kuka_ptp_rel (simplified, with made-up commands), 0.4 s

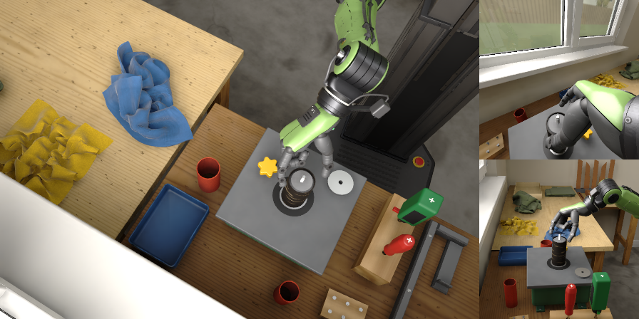R joints -5 20 123 -73 75, 492 -257 1037, 43 32 -84, 59 -81 -1, 46, tips 15 5 124, 15 89 126, 6 43 74, -10 41 66. Torso joints 872. Base. Camera 798 -294 1775, -36 -11 -93, -39 92 4

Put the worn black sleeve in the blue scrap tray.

PTP_REL {A1 -1.14, A2 -0.46, A3 -3.57, A4 4.88, A5 -0.76}
